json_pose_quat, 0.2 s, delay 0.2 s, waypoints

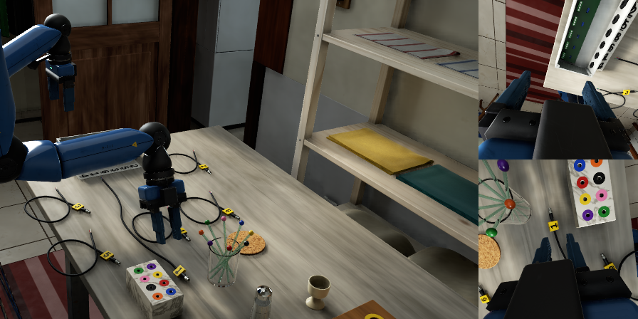R 409 -344 89, -5 -42 -91, -99 13 -1, 30. L 444 300 183, 0 0 -100, 0 -100 0, 94. Camera -159 -1146 790, 61 65 -45, 76 -64 10
{"right": {"position": [0.409, -0.344, 0.089], "rotation": [0.160, 0.644, -0.734, 0.145], "gripper": 0.030}, "left": {"position": [0.444, 0.300, 0.183], "rotation": [0.000, 1.000, 0.001, 0.001], "gripper": 0.094}}

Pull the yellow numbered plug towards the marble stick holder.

{"right": {"position": [0.413, -0.318, 0.141], "rotation": [0.164, 0.645, -0.733, 0.141], "gripper": 0.070}}
